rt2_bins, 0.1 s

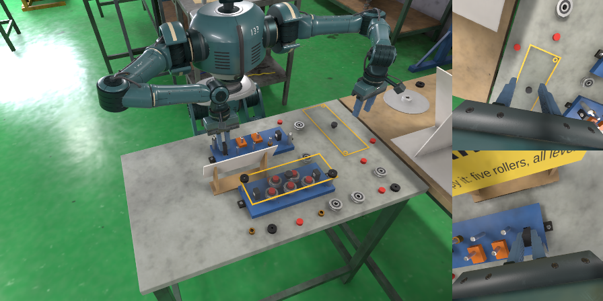R 338 -138 916, 17 1 -99, 0 -100 -1, 15. L 418 349 991, 0 0 -100, 18 -98 0, 45. Base. Camera 1042 -352 1656, -66 21 -72, 33 94 -3

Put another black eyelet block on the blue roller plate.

0 128 128 124 128 128 128 243 128 128 128 128 128 128 150 128 128 128
